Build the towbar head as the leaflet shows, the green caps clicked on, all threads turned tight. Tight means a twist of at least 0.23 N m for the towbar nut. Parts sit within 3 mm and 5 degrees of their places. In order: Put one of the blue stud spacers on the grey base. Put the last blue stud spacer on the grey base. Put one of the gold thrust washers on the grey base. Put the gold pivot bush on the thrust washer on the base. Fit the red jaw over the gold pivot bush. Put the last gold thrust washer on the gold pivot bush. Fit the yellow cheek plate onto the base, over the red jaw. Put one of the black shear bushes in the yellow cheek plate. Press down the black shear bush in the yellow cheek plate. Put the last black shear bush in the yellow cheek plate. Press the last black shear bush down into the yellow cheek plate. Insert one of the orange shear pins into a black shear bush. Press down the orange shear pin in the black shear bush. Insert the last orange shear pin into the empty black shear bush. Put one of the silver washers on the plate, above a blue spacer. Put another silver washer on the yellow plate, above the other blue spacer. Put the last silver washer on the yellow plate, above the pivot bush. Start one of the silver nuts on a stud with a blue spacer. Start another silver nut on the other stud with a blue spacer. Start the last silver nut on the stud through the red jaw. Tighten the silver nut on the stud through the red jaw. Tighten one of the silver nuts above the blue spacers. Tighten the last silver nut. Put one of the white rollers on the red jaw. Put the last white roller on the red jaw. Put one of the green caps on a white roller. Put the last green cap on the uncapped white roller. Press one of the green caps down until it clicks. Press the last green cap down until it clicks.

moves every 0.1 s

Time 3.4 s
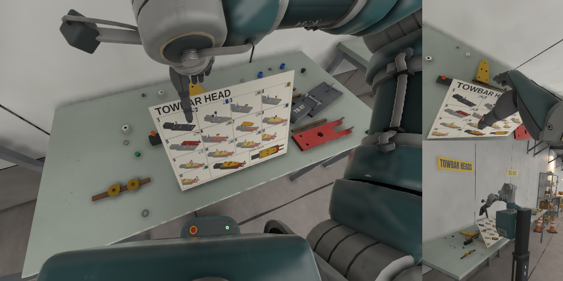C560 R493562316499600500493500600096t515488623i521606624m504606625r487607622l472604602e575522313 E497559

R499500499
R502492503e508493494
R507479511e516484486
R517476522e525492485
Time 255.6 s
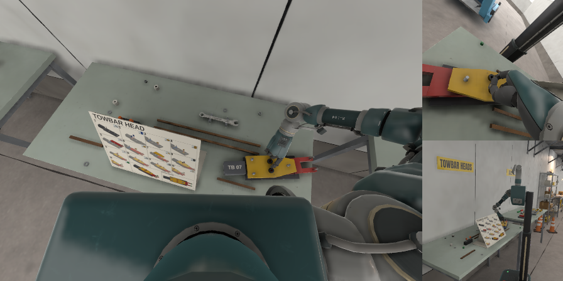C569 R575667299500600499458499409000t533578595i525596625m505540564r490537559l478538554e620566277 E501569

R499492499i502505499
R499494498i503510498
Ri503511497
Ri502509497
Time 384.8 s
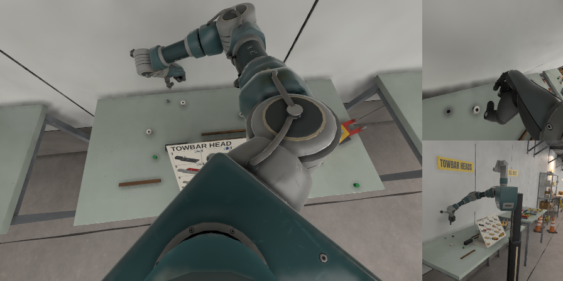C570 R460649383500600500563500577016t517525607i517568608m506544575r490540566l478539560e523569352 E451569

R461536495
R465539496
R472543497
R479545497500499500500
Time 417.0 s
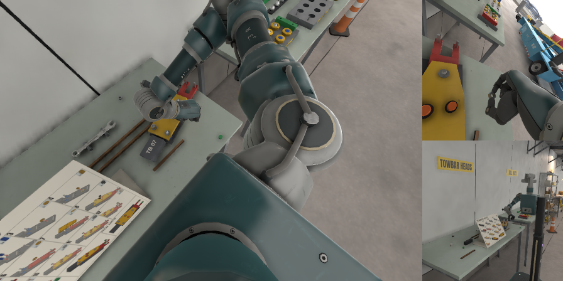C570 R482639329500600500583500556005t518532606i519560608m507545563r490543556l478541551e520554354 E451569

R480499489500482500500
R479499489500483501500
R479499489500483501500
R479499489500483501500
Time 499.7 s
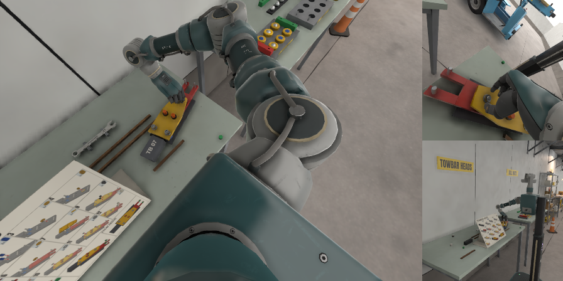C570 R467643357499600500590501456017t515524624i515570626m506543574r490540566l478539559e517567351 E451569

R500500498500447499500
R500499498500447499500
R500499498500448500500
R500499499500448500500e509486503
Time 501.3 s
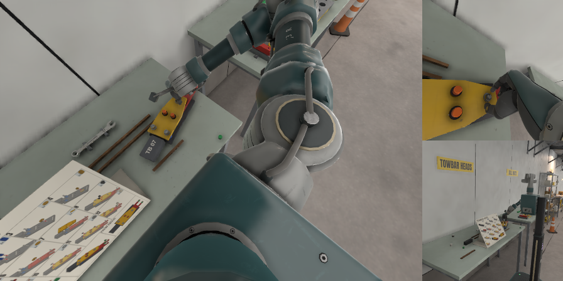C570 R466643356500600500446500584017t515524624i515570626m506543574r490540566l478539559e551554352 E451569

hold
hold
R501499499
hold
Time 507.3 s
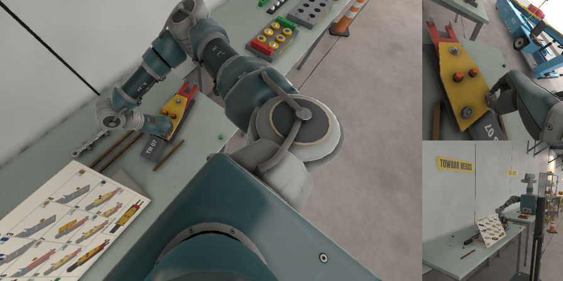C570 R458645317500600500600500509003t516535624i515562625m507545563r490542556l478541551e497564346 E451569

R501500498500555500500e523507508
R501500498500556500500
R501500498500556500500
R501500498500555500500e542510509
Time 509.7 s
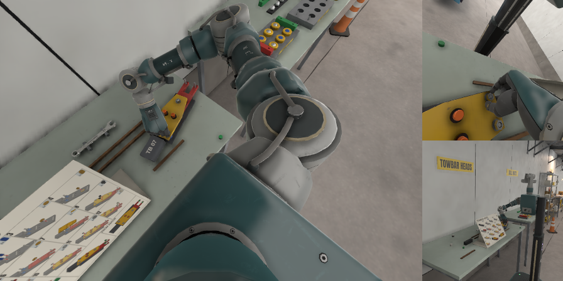C570 R458645317499600499548500412011t515529624i515565625m507545563r490541556l478541551e517569351 E451569

R499499499500446500500m500500506r500499506l500498505
R499499499501446500500r500499505l500498504
R500500499501446499500i500501500m499501504
R500499499501446499500r500500502l501500502
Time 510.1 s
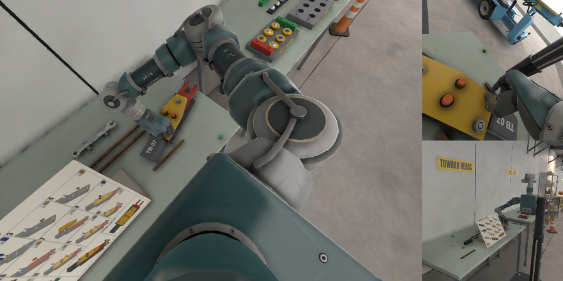C570 R458645317500600499596500471013t514528624i515566625m507545569r490540561l478539556e503568348 E451569

R500499498500446500500r500500502e475484493
R500499498500446500500m500500502r500500502
R500499498500446500500r500500502l500500502
R500500498500447500500m500500502r500500502
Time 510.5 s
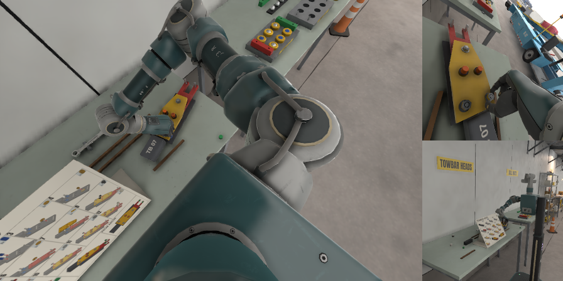C570 R458645317500600499588500548013t514528624i515567625m506545572r490540564l479539558e495562345 E451569

R500500498500447500500r500500502l500500502e495482500
R500499498500447500500m500500501
R500499498500447500500m500499501r500500501
R501499499500447501500
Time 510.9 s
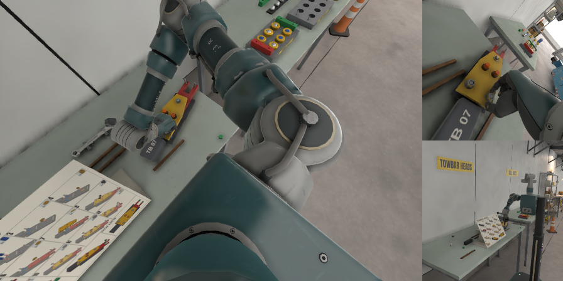C570 R458645317500600500529500596013t514528624i515567625m506544573r490540566l478539560e494555346 E451569

R501500499500447501500m500499501
R501500498500447500500
R500499498500447500500
R500499499500451500500
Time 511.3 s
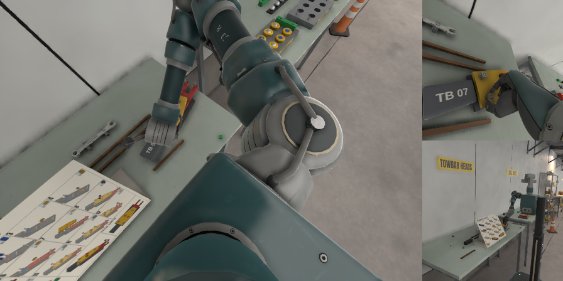C570 R458645317501600500453501588012t514528624i515567625m506543574r490540566l478539560e503545349 E451569

R501499499500469501500
R500499499500488501500
hold
hold
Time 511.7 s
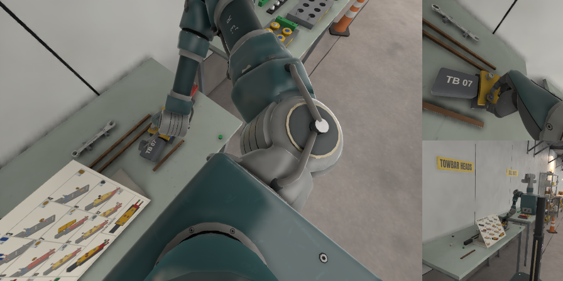C570 R458645317500600500430500572012t514528624i515567625m506543574r490540566l478539560e508542351 E451569

hold
hold
hold
Rt501503500i500498500e504503501
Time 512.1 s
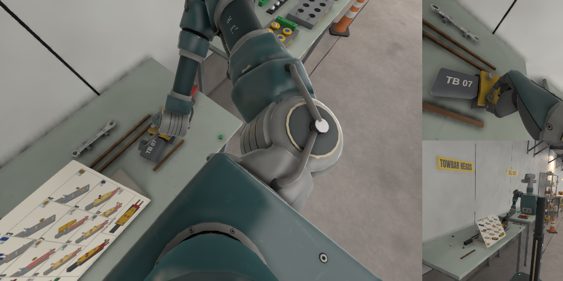C570 R458645317500600500431500572012t514528624i515567625m506543574r490540566l478539560e508542351 E451569

Rt501505500i500496500
R500499499e506503502
R499498499500503500500t500504500i500496500e505507501
R499499498500522500500t500504500i500496500e505530503
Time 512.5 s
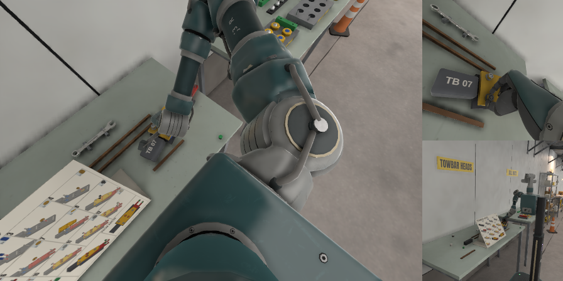C570 R458644317500600500432500573006t515532624i516564625m506543574r490540566l478539560e510544352 E451569

R500500499501542500500t500499500i500496500e498548501
R500501499501551499500t500501500i500499500
R500500499501553499500t501507498i501494498m500500499r500500499l501500499e473528490
R499500498501554500500t502515496i502488496m500500497r500500497l501500497
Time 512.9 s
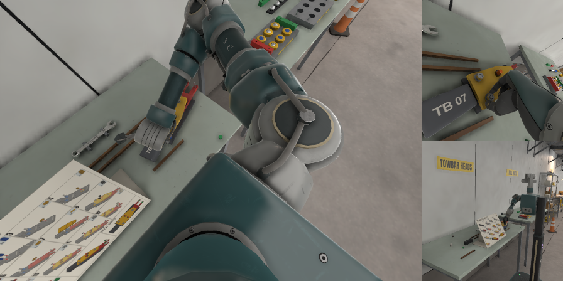C570 R458644317500600500492500600005t515532625i516562625m506543574r490540566l479539560e504560350 E451569

R500500498501553500500t502519494i502484494e478514490
R500500499500553500500t502517494m500500497r500500497e475496490
R500500499500553500500t502514495i502486495m500500497r500500497l501500497e479491492
R500499498501553500500t501512496i502488496m500500497e486490495
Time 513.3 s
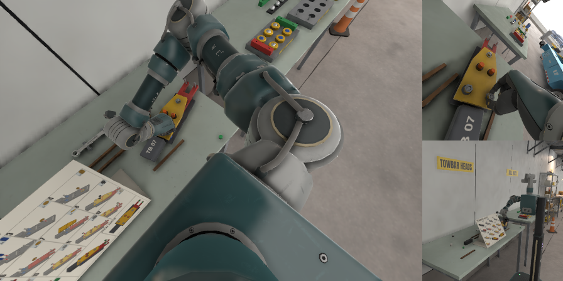C570 R458645317500600500565500576003t515534624i515562625m506544570r490540562l479539556e495561346 E451569

R500499498500553499500t501513496i502485495m500500497r500500497e495497498
R500500499500554500500t501514496i502484495m500500497r500500497l500500498
R501500499500554500500t501515495i503483494m500500497l500500498
R501499498500553500500i503482494m500500497r500501498
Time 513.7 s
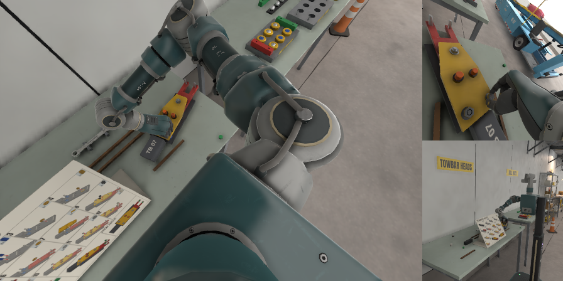C570 R458645317500600500600500509003t515535624i515562625m506544566r490540559l479539553e496563346 E451569

R500500498500553500500m500500497l500501498
R500500498500553500500m500501498r500501499e527506509
R500500498501553500500
R500500498501553500500m500501499r499501499l500501499e539509509
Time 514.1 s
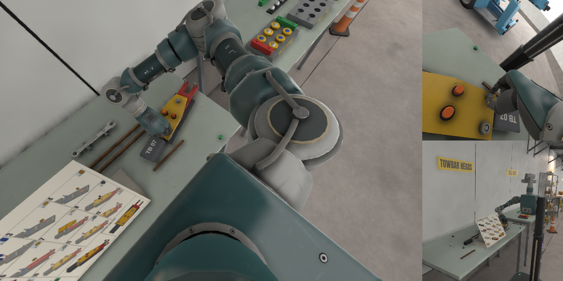C570 R458645317500600500577500436003t516535624i516561625m506544564r491541557l479540552e507566349 E451569

R501500498500553501500
R501500498500553501500
R501500498501553500500t500517494r500501499l500501500
R500500498501553500500
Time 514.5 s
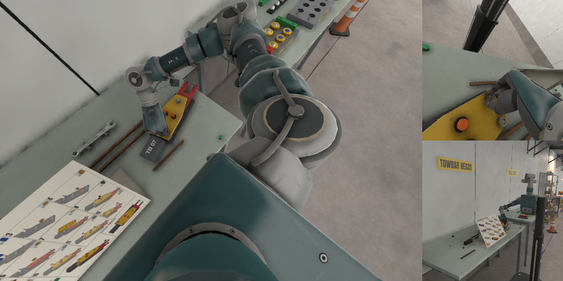C570 R458645317500600500510500401004t516534624i516560625m506545563r490542557l478541551e526568352 E451569

R500500498501554500500
R500501498501553500500e544490499
R500500498500549501500
R500500498500532501500
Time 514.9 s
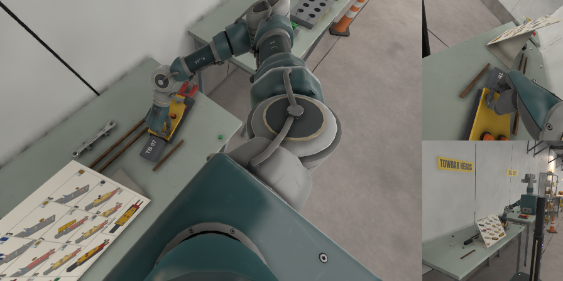C570 R458645317500600500440501420004t515534624i516560625m506545563r490542556l478542551e543564352 E451569

R500500498500513501500
R499500498500503500500
hold
hold
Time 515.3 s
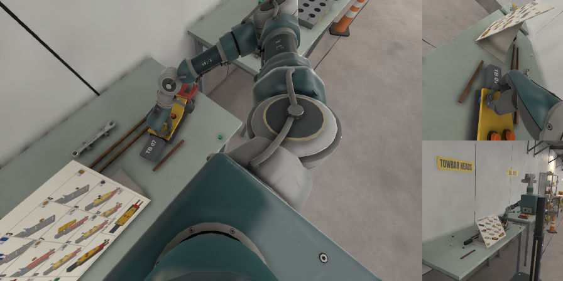C570 R458644317500600500430500428004t515533625i516560625m506545563r490543556l478542551e546564352 E451569

Rt501514496i502488496r500501500
R500500499t500505499i501495499
R500501499t500499500i500501500r500499500
Rt500499500i500501500r500499500
Rt500498500i500502500
Rt500498500i500502500
Rt500495500i499504500m500500501r500500501l500500501
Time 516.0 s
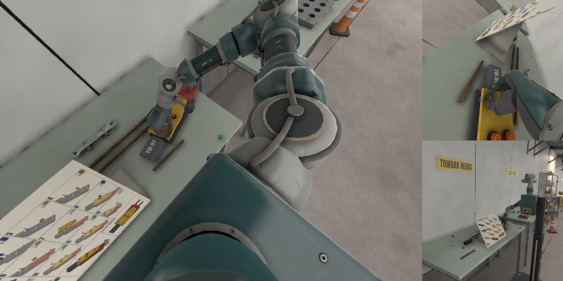C570 R458645317500600500430500428008t515531625i516563625m506545563r490542556l478542551e546564352 E451569

Ri499504500m500498504r500500503l501498503
Rt500497500m500499507r500499503l500499503
Ri500501500m500499505r500499507l501498505
R500499499500498500500l500499503
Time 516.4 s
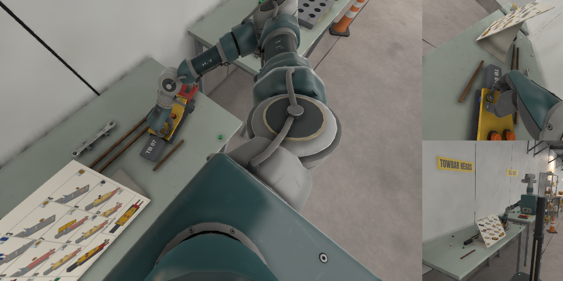C570 R458645317500600500430500428013t515527625i515567625m507543569r490541560l478540554e546564352 E451569

R500500499500480500500m500500502
R500500499500460500500m500500502r500500502l500500502
R498499498499449500500m500500502r500500502
R498499499499446500500m500500502
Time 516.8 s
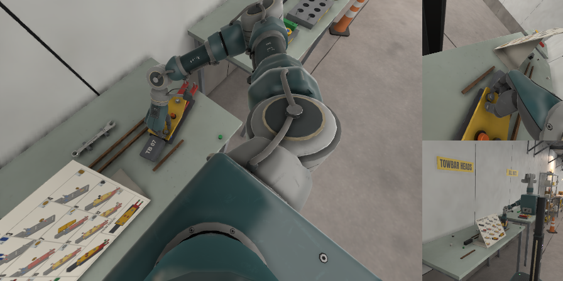C570 R458645317500600500471500404013t515527625i515567626m507543571r490541565l478539558e536567353 E451569

R499499499500446500500m500500502l500500502
R500498499500446500500m500500502
R500499498500446500500m500500502l501500501
R499499498500446500500
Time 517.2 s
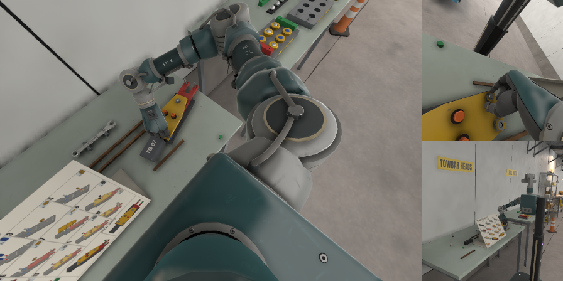C570 R458645317499600499546500411013t515527625i515567626m507543573r490541566l478539559e517569351 E451569

R499499499500446500500
R500500499501446500500
R500500499501446500500m499501501
R499499499501446500500e470490491
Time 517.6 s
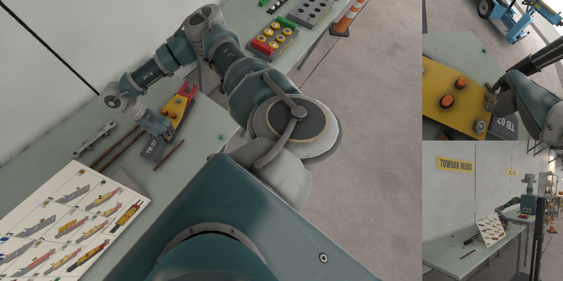C570 R458645317499600499595500470013t515527625i515567626m507543574r490541566l479539559e503568348 E451569

R499499498500447500500
R499499498500447500500e479482494
R501499498500447500500
R501499498501447500500
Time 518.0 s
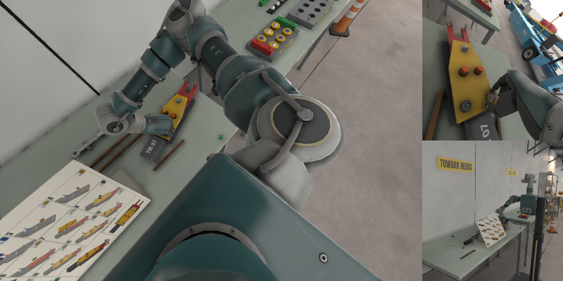C570 R458645317500600499589501546014t515527625i515567626m506544574r490541566l479539559e494561345 E451569

R501500498500447500500
R500500498500447500500
R500499498500447500500
R500499498500447500500
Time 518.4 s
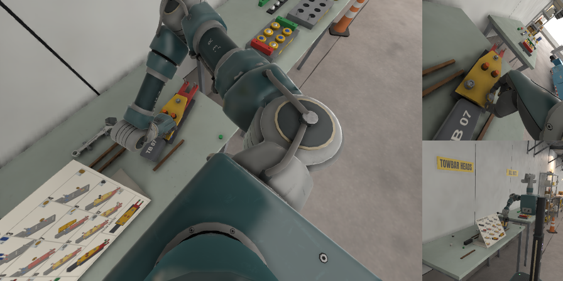C570 R458645317500600500531500595014t515527625i515567626m506544574r490541566l479539559e494555346 E451569

R501500499500447500500
R501500499500447500500
R501499498499447500500
R500499498499449501500
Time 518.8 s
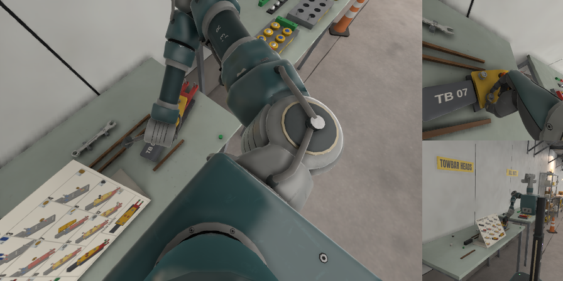C570 R459645317501600500455501589014t515527625i515567626m506544574r490541566l479539559e502545349 E451569

R500499499500466501500
hold
hold
R499500499500500500500
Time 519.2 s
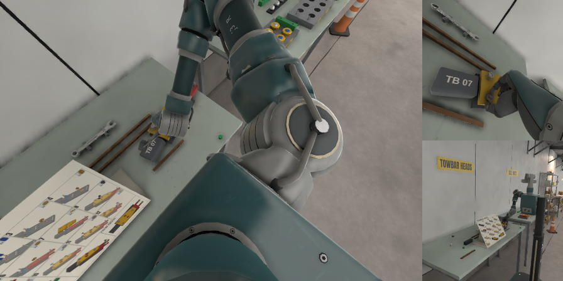C570 R458645317500600500431500572014t515527625i515567626m506544574r490541566l479539559e508541351 E451569

hold
R500499499
hold
Rt500503500i500497500
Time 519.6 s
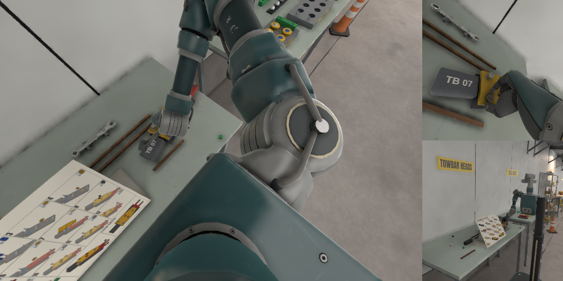C570 R458645317500600500430500572014t515527625i515567626m506544574r490541566l479539559e508541351 E451569

Rt500506500i500495500
Rt500506500i500495500e507506502
Rt500506500i500494500
R501500498500503501500t500505500i500494500
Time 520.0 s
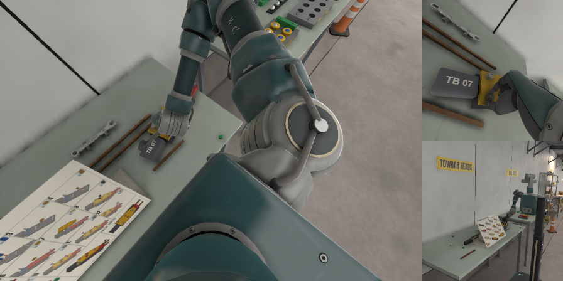C570 R458645317500600500431500572006t515532625i515563626m506544574r490541566l479539559e509543351 E451569

R500499498500520501500t500504499i500495499e505526503
R500500499500540500500t501510496i502489496m500500497r500500498l500500498e501548501
R501501499500551499500t502516494i503483493r500500497
R500500498501553499500t502517494m500500497l500500497
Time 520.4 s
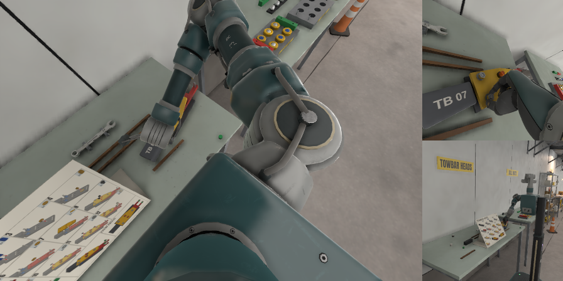C570 R458645317500600499481501598003t515534624i516561625m506544572r490541564l479540558e508557351 E451569

R499499498501553499500m500500497r500500497e474522489
R500499498501553499500m500500497r500500497l501501498e476514489
R500500498501553500500m500500497l501501498e475499490
R500500498501553500500t503515495m500500497r500500497l500501498e479493492
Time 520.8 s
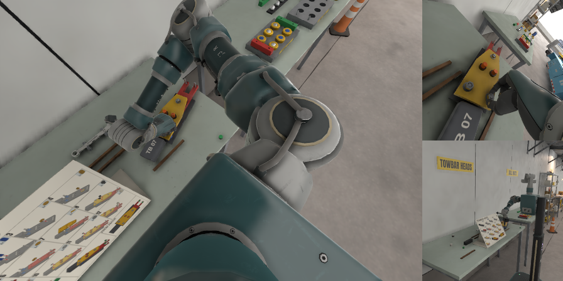C570 R458645317500600500555500583003t514535624i516561625m506544569r490541561l479540555e497563346 E451569

R500499498500553500500e487492495
R500499498500554500500m500500497r500500497l500500498e494494498
R500499499500554500500
R500500499500553500500i503483494m500500497r500501498l500501498
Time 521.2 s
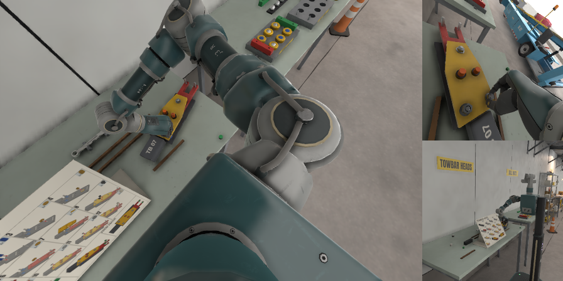C570 R458645317500600500598500520003t515535624i516561625m506544566r490540558l479541553e494561345 E451569

R500500499500553500500
R500500499500553500500t501512496i502486495m500501497r499501499l500501498
R500500499500553500500t501507498i501491497r499501499
R501500499501554500500t501505499i500492498
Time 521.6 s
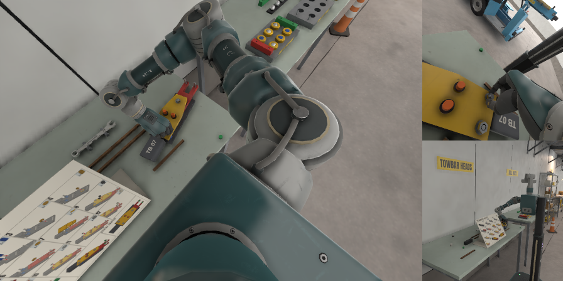C570 R458645317500600500584499446004t515534624i516561625m506545563r490542557l478542551e504566348 E451569

R501500498501554500500r500501499
R501500498501553501500t501506498m500500501r500501500l500500501
R501500499501553501500i501493498
R501500499500553500500
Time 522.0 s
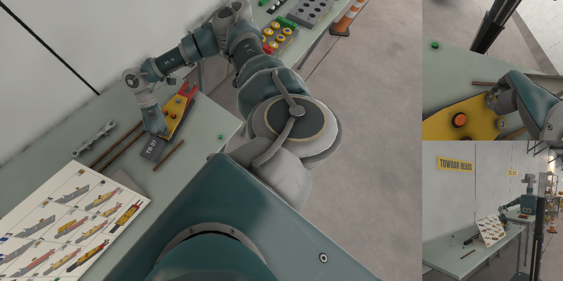C570 R458645317500600500521500402005t515533624i516561626m506545563r490543557l478542551e521567352 E451569

R501500499500553500500
R501500498501553500500t501509497i501492497
R501501498501553500500t501510497i501490496
R501501498501550500500t502513496i502487495l500500499
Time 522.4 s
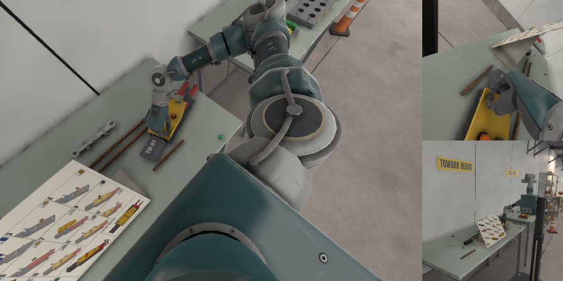C570 R458645317501600500447500415004t515534624i516561625m506545563r490543557l478542552e540566352 E451569

R500500498500534501500t503514495i502486495
R500499498500514501500t503516495i502484495m500500499
Rt503514496i502486496r500501499
R500500498501500500500t502509498i501491498
